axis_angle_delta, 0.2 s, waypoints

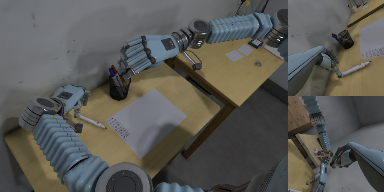R 586 147 289, 41 44 -80, -9 89 44, 4, tips 17 81 126, 25 102 127, 6 102 127, -11 96 122, -28 99 106. L 709 254 63, 0 0 -100, -57 82 0, 40, tips 16 -61 127, 25 -117 127, 6 -117 127, -11 -118 122, -28 -121 106. Camera 320 438 665, 36 -54 -76, -68 -71 18

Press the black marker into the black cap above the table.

right position: 0.0 0.0 0.0; gripper: 0.0; thumb: 0.3 1.6 -0.6; index: -0.2 -1.3 -0.4; middle: 0.0 -0.8 -0.3; ring: 0.0 0.0 0.0; little: 0.0 0.0 0.0
left position: 0.0 0.0 -1.1; rotation: -0.14 0.04 -0.99 0.1; gripper: 3.6; thumb: 0.0 -0.4 0.0; index: 0.0 0.3 0.0; middle: 0.0 0.2 0.0; ring: 0.0 0.4 0.0; little: 0.0 0.4 0.0
